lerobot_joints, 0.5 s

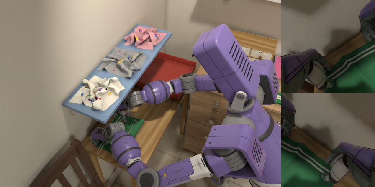R joints 95 8 -69 65 26 -68 57, 674 18 16, 4 0 -100, 100 0 4, 28, tips 15 25 124, 21 69 125, 4 68 125, -13 69 121. L joints 87 35 -59 79 36 -62 41, 671 192 16, 4 0 -100, -100 0 -4, 27, tips 15 -26 124, 21 -68 125, 4 -68 125, -12 -69 122. Torso joints 343. Base. Camera 117 732 1168, 34 -59 -73, -89 -46 -4
{"right_j1.pos": 94.6, "right_j2.pos": 7.6, "right_j3.pos": -68.9, "right_j4.pos": 64.7, "right_j5.pos": 26.2, "right_j6.pos": -68.4, "right_j7.pos": 57.0, "right_grip.pos": 29, "right_thumb_x.pos": 14.8, "right_thumb_y.pos": 25.3, "right_thumb_z.pos": 124.2, "right_index_x.pos": 21.1, "right_index_y.pos": 68.7, "right_index_z.pos": 125.0, "right_middle_x.pos": 3.9, "right_middle_y.pos": 68.4, "right_middle_z.pos": 125.2, "right_ring_x.pos": -12.5, "right_ring_y.pos": 69.1, "right_ring_z.pos": 121.4, "left_j1.pos": 87.4, "left_j2.pos": 35.3, "left_j3.pos": -58.8, "left_j4.pos": 79.2, "left_j5.pos": 36.3, "left_j6.pos": -61.8, "left_j7.pos": 41.0, "left_grip.pos": 29, "left_thumb_x.pos": 14.5, "left_thumb_y.pos": -25.7, "left_thumb_z.pos": 124.0, "left_index_x.pos": 20.9, "left_index_y.pos": -68.4, "left_index_z.pos": 125.3, "left_middle_x.pos": 3.8, "left_middle_y.pos": -68.0, "left_middle_z.pos": 125.2, "left_ring_x.pos": -12.4, "left_ring_y.pos": -68.9, "left_ring_z.pos": 121.7, "t1.pos": 343.0, "forward.pos": 0.0, "left.pos": 0.0, "turn_left.pos": 0.0}

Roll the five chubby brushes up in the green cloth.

{"right_j1.pos": 94.2, "right_j2.pos": 8.0, "right_j3.pos": -69.0, "right_j4.pos": 65.5, "right_j5.pos": 25.9, "right_j6.pos": -68.7, "right_j7.pos": 57.3, "right_grip.pos": 11, "right_thumb_x.pos": 16.5, "right_thumb_y.pos": 39.5, "right_thumb_z.pos": 121.1, "right_index_x.pos": 21.0, "right_index_y.pos": 62.0, "right_index_z.pos": 124.0, "right_middle_x.pos": 3.9, "right_middle_y.pos": 64.2, "right_middle_z.pos": 124.2, "right_ring_x.pos": -12.5, "right_ring_y.pos": 64.1, "right_ring_z.pos": 121.4, "left_j1.pos": 86.9, "left_j2.pos": 35.7, "left_j3.pos": -58.8, "left_j4.pos": 80.0, "left_j5.pos": 36.1, "left_j6.pos": -61.9, "left_j7.pos": 41.4, "left_grip.pos": 4, "left_thumb_x.pos": 16.4, "left_thumb_y.pos": -44.9, "left_thumb_z.pos": 119.0, "left_index_x.pos": 20.9, "left_index_y.pos": -58.0, "left_index_z.pos": 122.3, "left_middle_x.pos": 3.8, "left_middle_y.pos": -61.8, "left_middle_z.pos": 123.2, "left_ring_x.pos": -12.4, "left_ring_y.pos": -62.9, "left_ring_z.pos": 121.7, "t1.pos": 342.7, "forward.pos": 0.2, "left.pos": 0.0, "turn_left.pos": 0.0}
